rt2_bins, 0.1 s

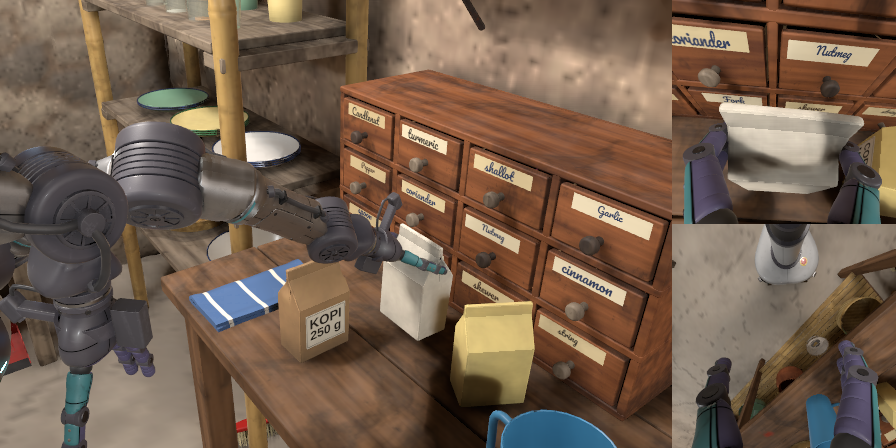R 272 -36 1011, 0 0 -100, 0 100 0, 83, tips 0 -50 96, 8 49 97, -8 49 97. L 486 388 917, 61 61 -50, 71 -71 0, 75, tips 0 45 96, 8 -40 96, -8 -41 96. Camera 498 -345 1349, -15 87 -47, 99 17 0

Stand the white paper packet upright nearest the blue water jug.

0 128 128 128 128 128 128 0 128 128 128 128 128 128 128 128 128 128 128 128 128 128 128 73 128 128 128 128 128 128 128 128 128
